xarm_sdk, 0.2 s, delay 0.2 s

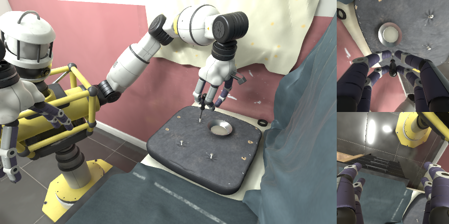R 479 -83 217, 0 0 -100, -58 81 0, 202, tips 29 -117 235, 29 116 235, -29 116 235, -29 -116 235. L 686 577 225, -18 13 -98, 2 -99 -13, 11, tips 29 19 235, 29 -18 235, -29 -22 235, -29 24 235. Camera 1106 -32 672, -62 53 -58, 65 76 0
right.set_servo_cartesian([478.8, -82.9, 217.4, 180.0, 0.0, -144.4])
right.set_gripper_position(850)
right.move_thumb(29.5, -116.6, 234.6)
right.move_index(29.5, 116.4, 234.7)
right.move_middle(-29.5, 116.4, 234.7)
right.move_ring(-29.5, -116.4, 234.7)
left.set_servo_cartesian([685.6, 577.2, 225.3, -172.3, 10.3, 2.3])
left.set_gripper_position(47)
left.move_thumb(29.5, 18.5, 234.8)
left.move_index(29.5, -18.3, 234.8)
left.move_middle(-29.5, -21.7, 234.8)
left.move_ring(-29.5, 23.7, 235.2)

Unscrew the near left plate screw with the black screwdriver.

right.set_servo_cartesian([478.9, -82.7, 217.8, 180.0, 0.0, -144.4])
right.move_index(29.5, 116.3, 234.7)
right.move_middle(-29.5, 116.3, 234.7)
right.move_ring(-29.5, -116.3, 234.7)
left.set_servo_cartesian([677.1, 599.0, 226.5, -166.0, 0.5, 46.9])
left.set_gripper_position(50)
left.move_thumb(29.5, 19.0, 234.3)
left.move_index(29.5, -18.5, 234.9)
left.move_middle(-29.5, 26.1, 209.1)
left.move_ring(-29.5, -26.0, 209.0)
